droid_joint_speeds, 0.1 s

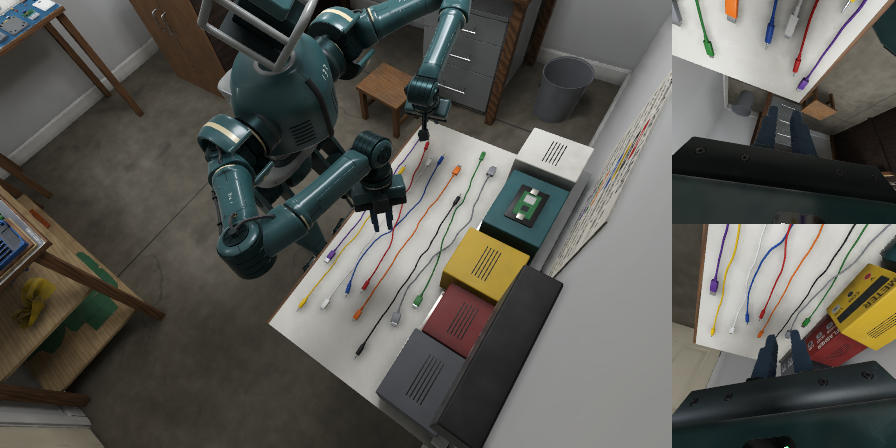R joints 108 35 -94 117 -87 99 -53, 408 -141 200, 19 -20 -96, 73 69 0, 19. L joints 113 45 -115 130 -82 101 2, 317 249 135, -8 46 -89, -98 -19 -1, 19. Torso joints 343. Base. Camera 671 -477 982, -40 31 -86, 80 59 -15

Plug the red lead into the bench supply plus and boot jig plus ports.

[-0.14, 0.09, -0.27, 0.14, -0.32, 0.04, 0.72, 0.82, -0.07, 0.00, -0.05, 0.08, -0.08, -0.06, 0.10, 0.83, 0.000, 0.000, 0.000, 0.00]
